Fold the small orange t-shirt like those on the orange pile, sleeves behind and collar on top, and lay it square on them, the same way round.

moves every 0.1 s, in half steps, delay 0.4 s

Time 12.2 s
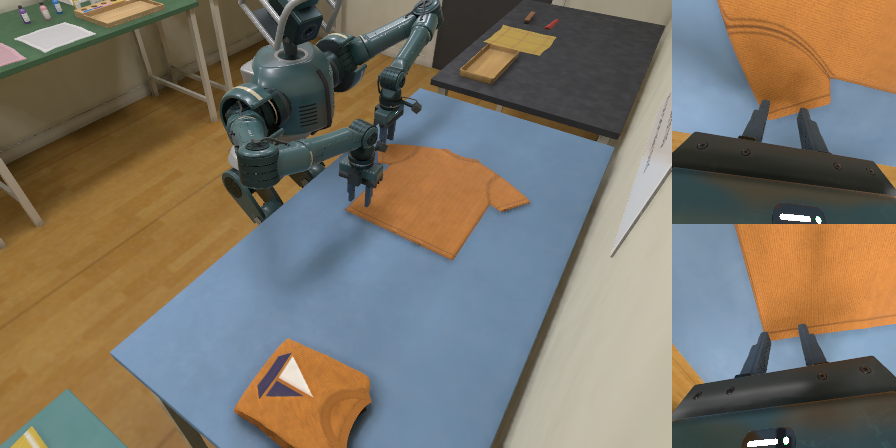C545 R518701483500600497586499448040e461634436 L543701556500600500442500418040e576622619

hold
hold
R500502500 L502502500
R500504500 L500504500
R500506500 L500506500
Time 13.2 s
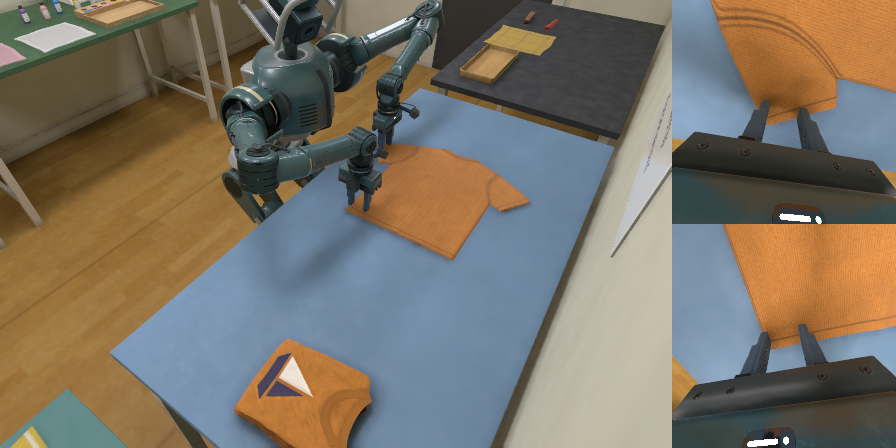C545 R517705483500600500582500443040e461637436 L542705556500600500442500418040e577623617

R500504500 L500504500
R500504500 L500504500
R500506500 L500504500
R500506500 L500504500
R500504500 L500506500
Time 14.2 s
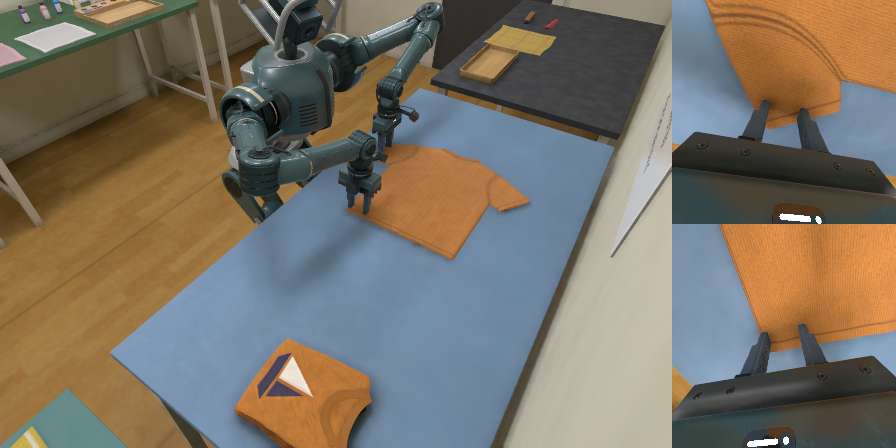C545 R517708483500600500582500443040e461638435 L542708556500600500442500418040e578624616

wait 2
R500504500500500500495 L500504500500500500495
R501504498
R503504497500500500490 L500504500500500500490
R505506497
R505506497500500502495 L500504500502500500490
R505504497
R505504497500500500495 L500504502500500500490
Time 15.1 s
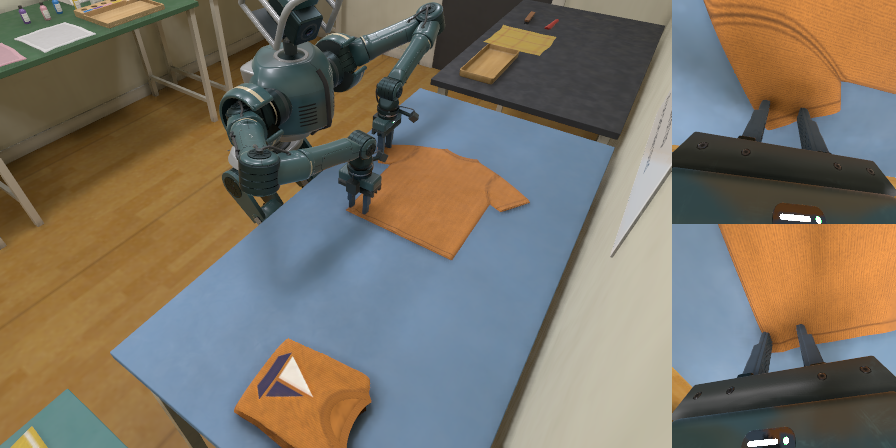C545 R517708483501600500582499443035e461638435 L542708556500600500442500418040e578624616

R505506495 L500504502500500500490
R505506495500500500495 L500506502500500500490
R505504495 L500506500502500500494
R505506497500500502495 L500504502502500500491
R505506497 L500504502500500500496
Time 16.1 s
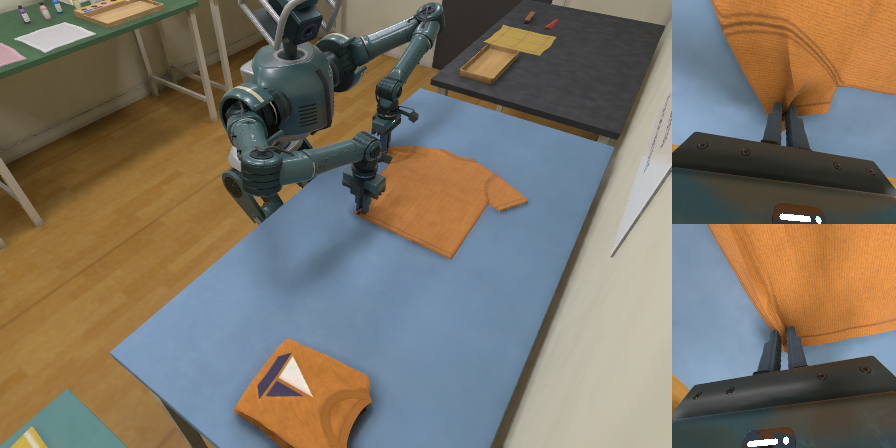C545 R520708481500600500582500443010e462638436 L542708556500600499443500418010e578624616

R501506498 L500506500
L500506502500500500490
hold
hold
hold
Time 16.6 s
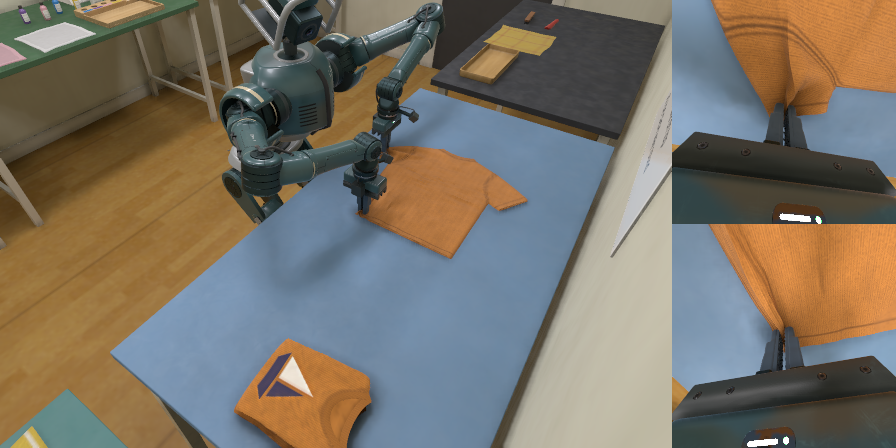C545 R521708481501600500582499443006e462638436 L542708556500600500443500418004e578624616

L500504502
hold
R500504500
L500506502
hold
R500506498
hold
L500504502
hold
hold
L500506502
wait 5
L500504502
hold
hold
L500506502
hold
hold
hold
hold
L500504502
hold
hold
L500506502
hold
hold
hold
hold
L500504502
hold
hold
L500506502
hold
hold
hold
hold
L500504502
hold
hold
L500506502
hold
hold
hold
hold
R501504498503500503500 L506496499502500501500
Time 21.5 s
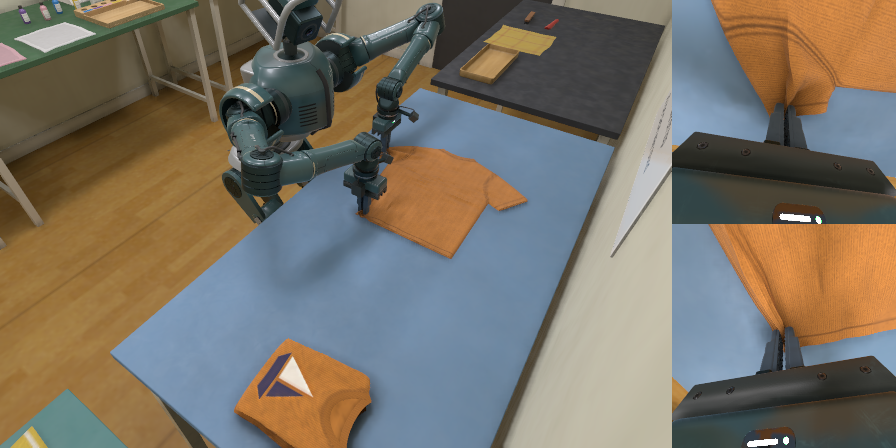C545 R521708481501600500582499443006e462638436 L542708556500600499443499418004e578625616

R501500498503500505500 L511484495505500503500
R503498497503500505500 L512474491505500505500
R503494497504500507495 L514470490503500505500
R503492497506500507500 L516468488503500505500
R505490497506500507500 L519466487505500505500
R505490495506500507500 L523464484506500507500
R505490497506500509500 L525466483504500507500
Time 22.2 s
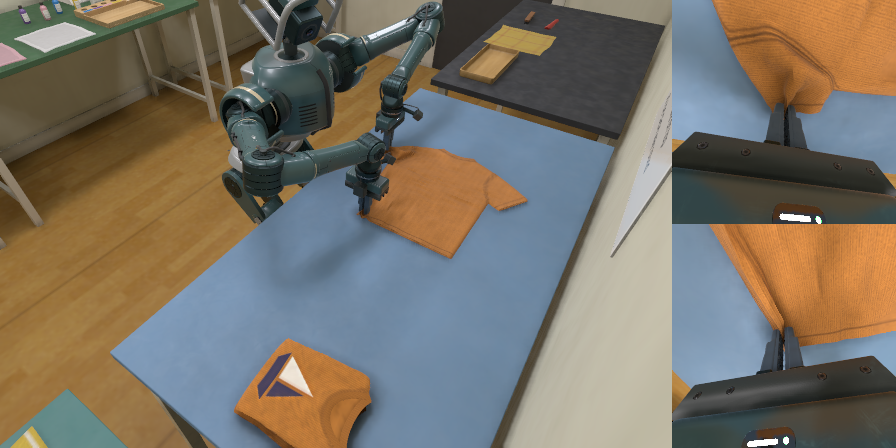C545 R521707480497600502582504443004e463639436 L544704555497600502443500418004e577624616

R507490496506500509500 L526466481504500507500
R509490494504500509500 L530466478506500507500e498488484
R509490494507500511500 L533470477508500508500e499488480
R507490494507500511500 L535474477506500507500
R509492494507500511500 L537476474506500507500
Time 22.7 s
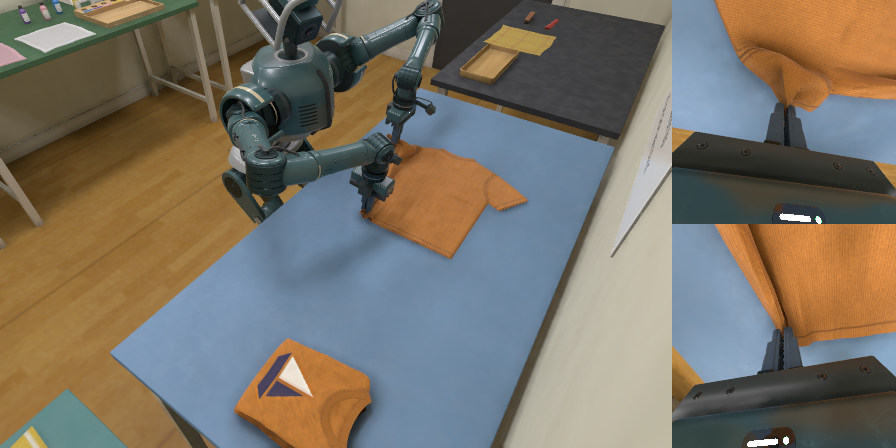C545 R523704479490599508581513443003e464638436 L550695551491599506443500418004e577622617

R509492494507500511500 L538478472506502509500
R511494493507500511500 L540486471506500509500
R511496493507500511500 L540492471506500509500
R510498491507500511500 L540498471506500509500
R508498492506500509500 L540502471506500507500e502506460
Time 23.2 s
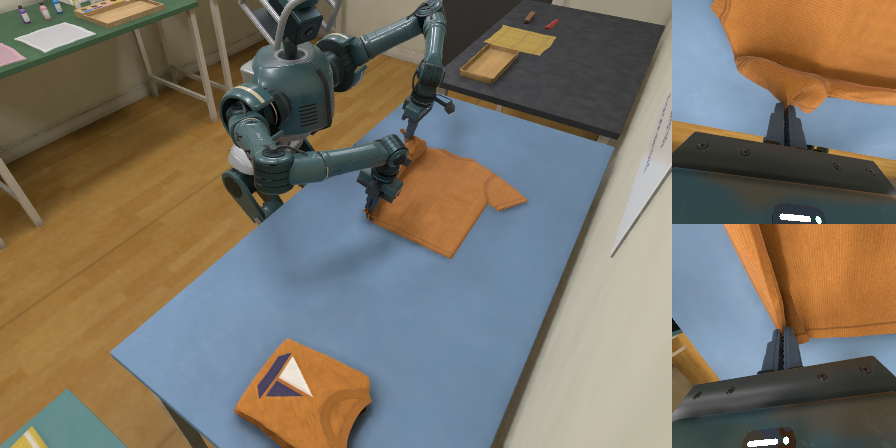C545 R525702478480597514580524444003e468639438 L559687544483598512443500418004e577620612

R509500494506500509500 L541508473506500507500e502508458
R509502494509500510500 L539514474506500507500e503516456
R509502494507502511500 L539520474506500509500e503522456
R509502494507500511500 L537522474506500509500
R509504494507500511500 L533526477506500507500
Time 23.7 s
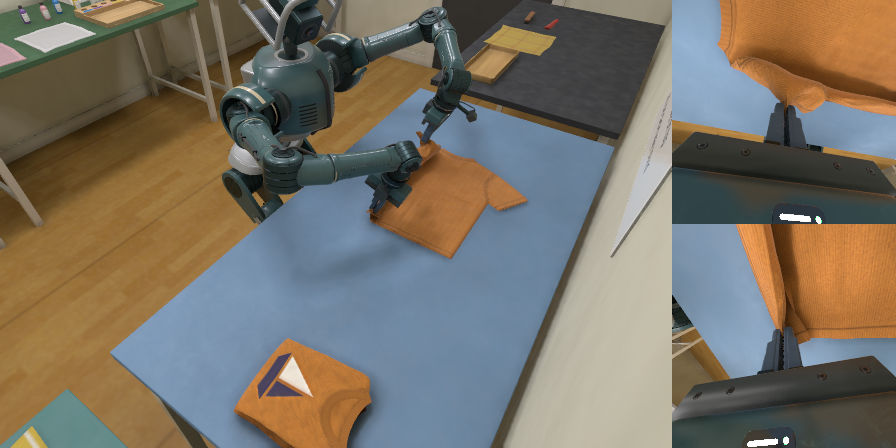C545 R528701476472594519577534446003e473640439 L570685537476595517443500418004e578623602

R507506494506500509500 L530530480505500505500
R507508494506500509500 L528532481506500507500
R505506495506500509500 L526532481504500507500
R505506497506500509500 L525532483503500505500
R503508497504500507500 L521530486505500505500
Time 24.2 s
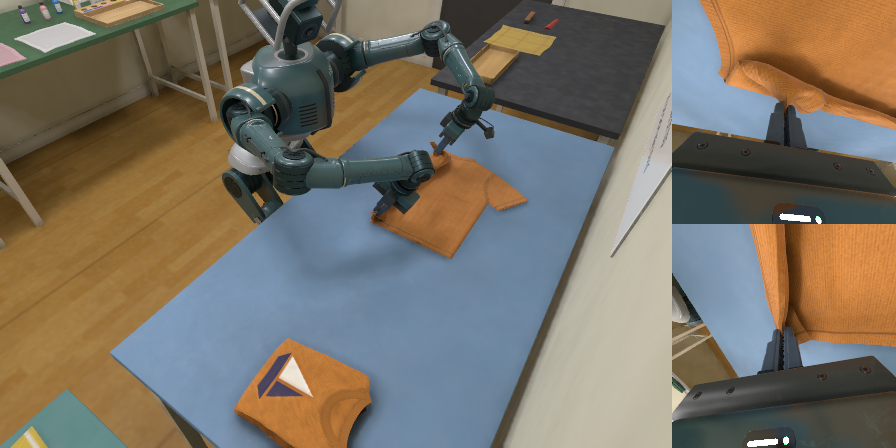C545 R530701474463589526573545449003e478642442 L580691530468592523443500418004e579629589

R503508497504500507500 L518530489505500505500
R503506497504500507500 L516530490503500505500
R503506497503500505500 L515526492503500503500
R503506497503500505500 L511522493503500503500
L505514495
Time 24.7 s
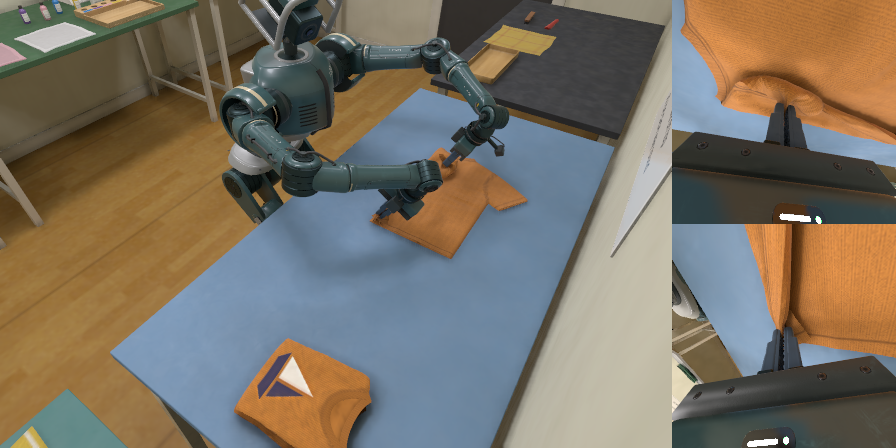C545 R532703473456584531569554451003e482645444 L587700525462588527443501418004e578637578

hold
hold
hold
hold
hold
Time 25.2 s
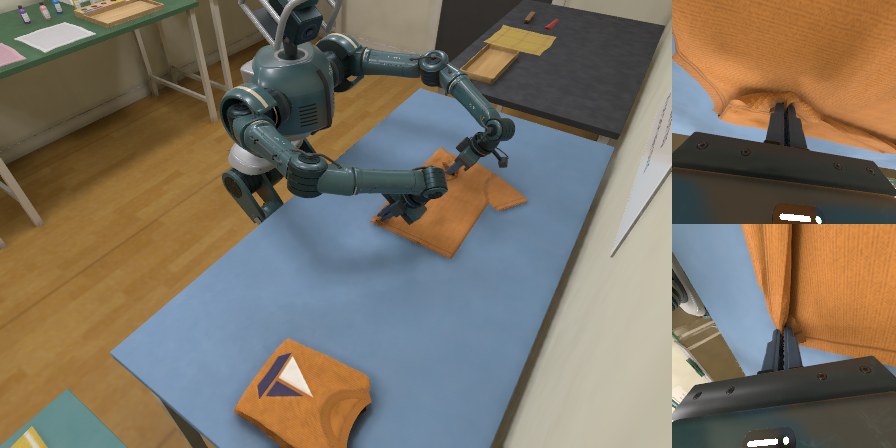C545 R533704472452581533566558453004e485647445 L590705523459586529443500418004e577644571

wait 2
L492486508499500496500
L481470515497500495500
L476464518497500495500
L473466517497500497500e505462538
L473468517497500497500
L474470519497500497500
L474474519495500495500
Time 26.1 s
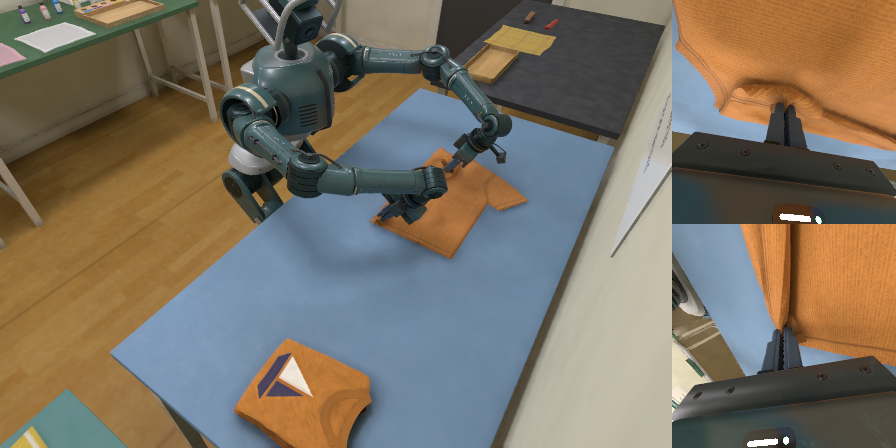C545 R533704472453582533567558453003e485647445 L588702525461588528442501418004e578640576

L472478519497500495500
L470480520497500497500
L470480522497500497500
L467482525497500497500
L465484525497500497500e496476534
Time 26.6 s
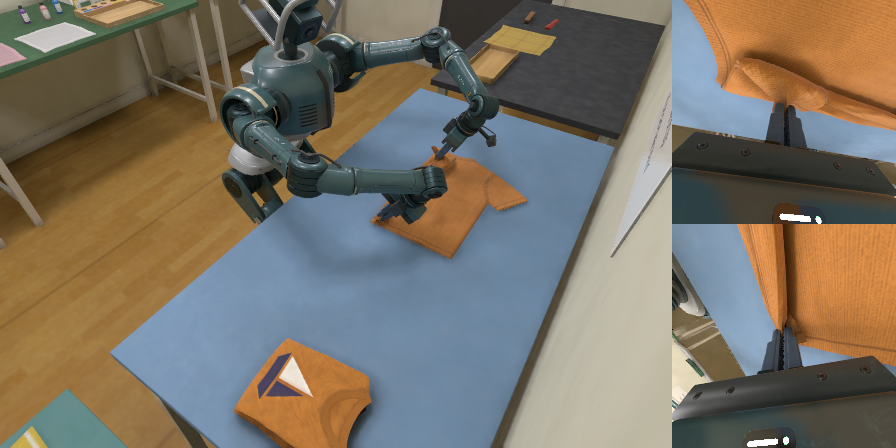C545 R533704472453582533567558453003e485647445 L580694530465590525443500418004e579631587

L465486523497500497500
L467486523497500495500
L470490522497500495500
L472494519497500497500
L474502519
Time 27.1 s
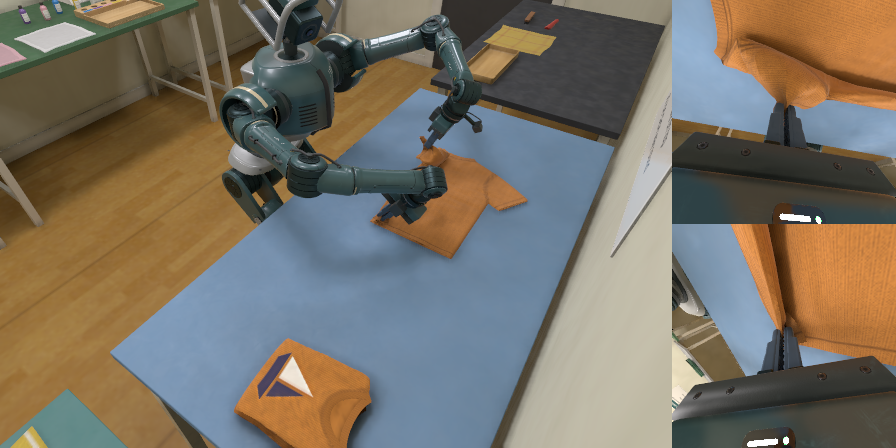C545 R533704472453582533567558453003e485647445 L572689536469592522443500418004e579626597

L476508518
L481508515
L488508509
L498506500502500501500
L511502493503500503500
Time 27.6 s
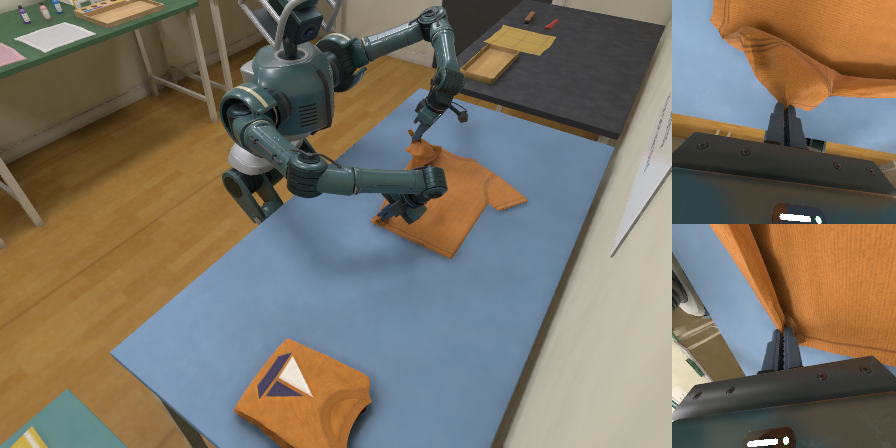C545 R533704472453582533567558453003e485647445 L564687541472594520443500418004e578623605

L521500484503500505500
L526500481503500505500
L530500478503500505500e500502469
L530500480503500505500
L530506480503500505500
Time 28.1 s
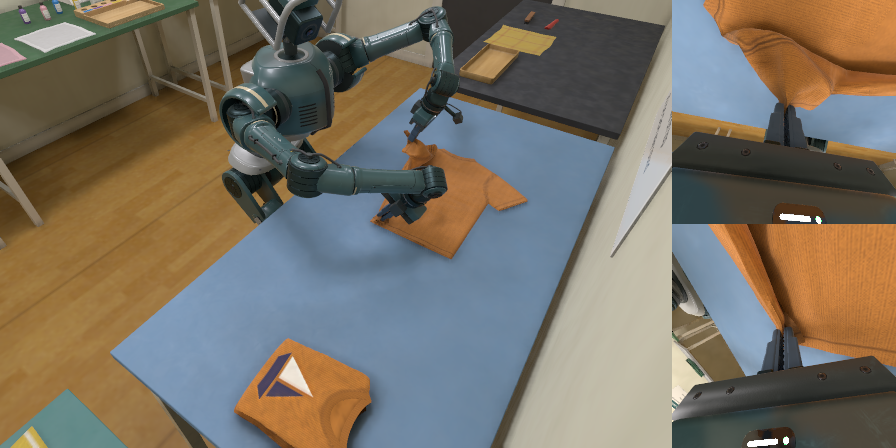C545 R533704472453582533567558453003e485647445 L561689543471593521443500418004e579624606

L528512481503502505500
L528520479505502505500
L528526479505500503500
L528532481503500503500
L527532483503500505500
